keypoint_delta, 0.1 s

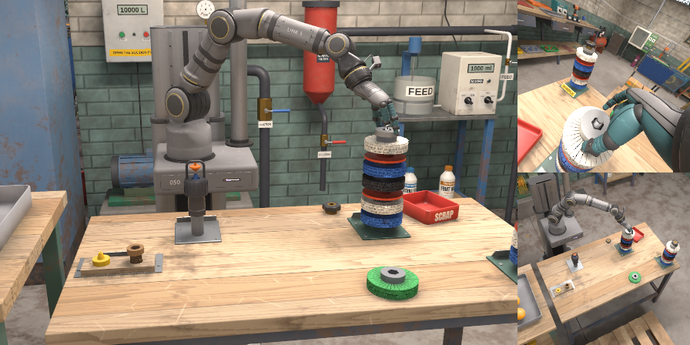R 297 297 1288, 32 94 11, 31 0 -95, 43, tips 13 1 104, 13 77 105, 5 37 59. Base. Camera 559, 0 30 95, 100 0 0

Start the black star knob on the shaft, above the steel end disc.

R478478498491502498496501509t500501500i500500500m500500502 B500500500
